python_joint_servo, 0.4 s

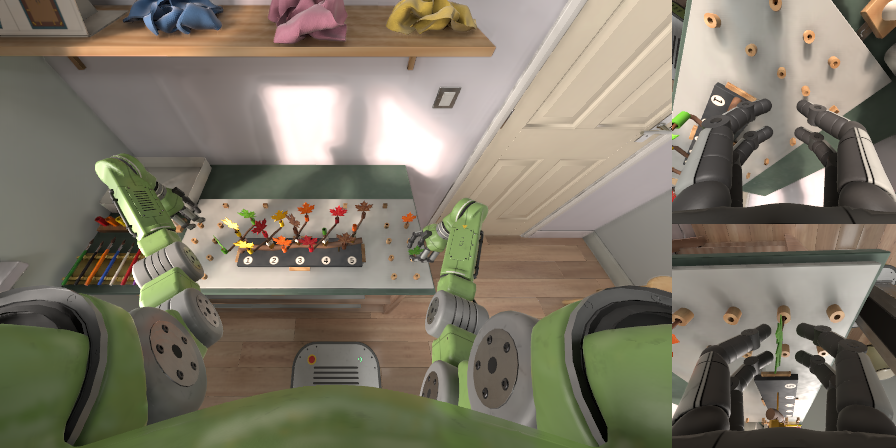R joints 24 -12 61 45 153 125 -67, 467 -295 880, 0 31 -95, -100 0 0, 27, tips 18 -21 146, 18 22 146, -18 21 146, -18 -21 147. L joints 38 32 24 50 142 135 -49, 549 496 984, 12 -17 -98, 81 59 0, 27, tips 19 21 147, 18 -22 147, -18 -21 147, -18 21 147. Torso joints 799. Base. Head 0 57. Camera 104 1 1633, 54 0 -84, 0 -100 0
right.servo_j([0.427, -0.207, 1.059, 0.781, 2.663, 2.188, -1.163])
right.gripper.move(0.027)
right.move_thumb(0.018, -0.021, 0.146)
right.move_index(0.018, 0.022, 0.146)
right.move_middle(-0.018, 0.021, 0.146)
right.move_ring(-0.018, -0.021, 0.147)
left.servo_j([0.662, 0.559, 0.426, 0.871, 2.481, 2.355, -0.854])
left.gripper.move(0.027)
left.move_thumb(0.019, 0.021, 0.147)
left.move_index(0.018, -0.022, 0.147)
left.move_middle(-0.018, -0.021, 0.147)
left.move_ring(-0.018, 0.021, 0.147)
torso.move(0.799)
base.move(0.000, 0.000, 0.000)
head.move(0.000, 0.995)

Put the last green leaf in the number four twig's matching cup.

right.servo_j([0.426, -0.210, 1.060, 0.784, 2.663, 2.186, -1.160])
right.gripper.move(0.019)
right.move_thumb(0.018, -0.017, 0.146)
right.move_index(0.018, 0.018, 0.146)
right.move_middle(-0.018, 0.017, 0.146)
right.move_ring(-0.018, -0.016, 0.147)
left.move_ring(-0.018, 0.022, 0.147)
head.move(-0.001, 0.996)
